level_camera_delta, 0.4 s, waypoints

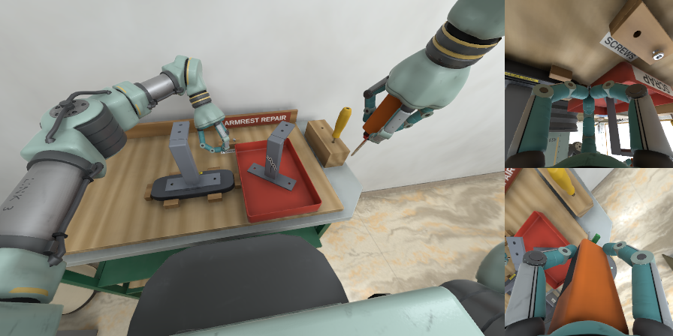R 265 217 309, 4 96 28, 49 23 -84, 41, tips 0 -28 145, 28 16 146, -23 12 146. L -96 393 427, 33 87 -38, 36 25 90, 5, tips 0 11 133, 8 -5 132, -10 -6 133. Base. Head -8 48. Camera 1316, 0 75 67, 100 0 0

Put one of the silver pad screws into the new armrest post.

R500499500500500500485t499529485i462478476m537480473 L498492443499559499497t500499499i499501499m501502499 B500500500
